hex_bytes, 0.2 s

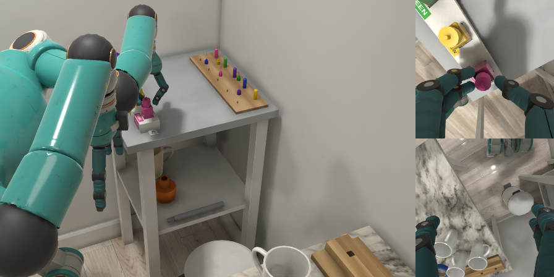R -170 606 691, 0 100 0, 0 0 100, 126, tips 0 -75 146, 12 74 147, -12 74 147. L -152 760 1181, 0 100 0, 98 0 -20, 27, tips 0 23 146, 12 -22 147, -12 -21 147. Base. Camera 847, 1 60 80, 100 -2 0

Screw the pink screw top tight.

8008008008008008000008008008008008008008008008007FD7F97FE7FF8032FDC99800800800800800800800800800800800800
